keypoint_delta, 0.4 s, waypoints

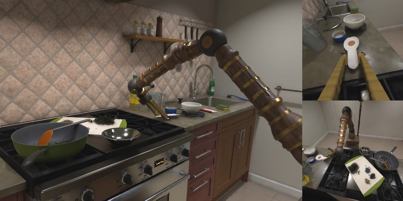R 85 417 1653, 54 67 51, 69 0 -72, 47. Camera 453, 1 19 98, 100 -4 0

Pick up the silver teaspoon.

R499494500514500488490500512
